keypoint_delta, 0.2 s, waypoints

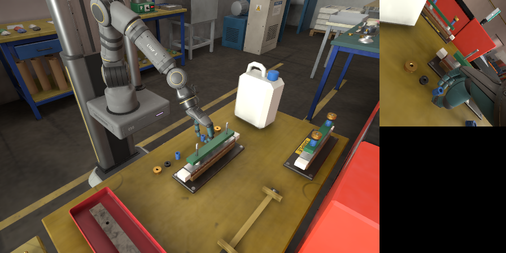R 46 479 591, 0 100 0, 72 0 -69, 26, tips 13 21 104, 20 59 105, 5 60 105. Base. Camera 497, 0 59 81, 100 0 0

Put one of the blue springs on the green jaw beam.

R500500500497500503503500497t500498500i500501500m500501500 B500500500
